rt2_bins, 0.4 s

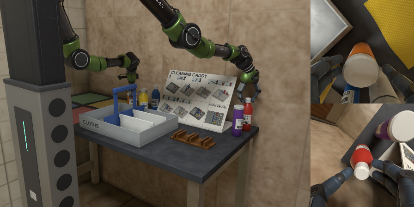R 724 -461 162, 0 -1 -100, -71 71 0, 33, tips 0 -26 145, 12 25 147, -12 25 147. L 589 214 107, 0 0 -100, 71 71 0, 71, tips 0 45 146, 12 -43 147, -12 -43 147. Base. Camera -562 -895 489, 75 60 -26, 63 -78 0

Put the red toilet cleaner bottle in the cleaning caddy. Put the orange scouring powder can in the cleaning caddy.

0 128 128 128 128 128 128 217 128 133 128 128 123 128 128 123 128 128 128 128 128 128 128 141 128 123 128 128 133 128 128 133 128 128 128 128
